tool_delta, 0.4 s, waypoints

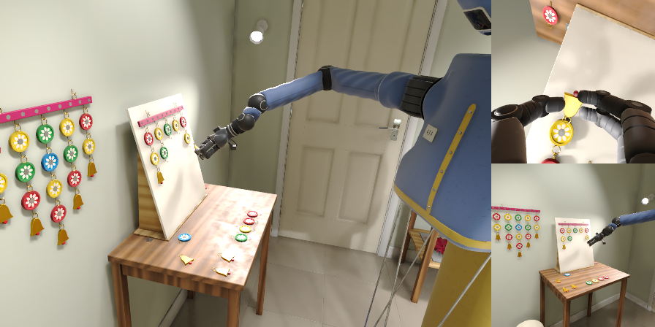R -186 469 1392, -78 60 18, -7 20 -98, 20, tips 0 -24 159, 15 16 159, -15 21 161. Base. Camera 720, 2 35 94, 100 -6 0

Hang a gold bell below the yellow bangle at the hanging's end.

R497500507500496501485t500506497i500496498m500492496 B500500500
